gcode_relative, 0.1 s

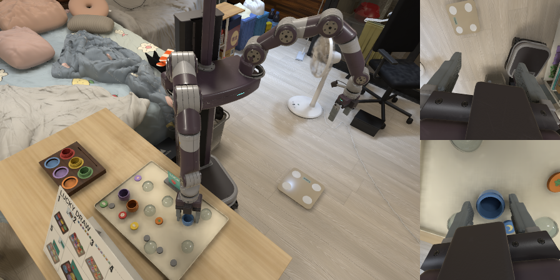R 478 -350 30, 15 -10 -98, -56 -83 0, 63. L 398 503 193, 0 0 -100, 0 -100 0, 94. Base. Camera 933 -576 1023, -58 37 -73, 48 87 7

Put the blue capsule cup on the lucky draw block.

G4 P0
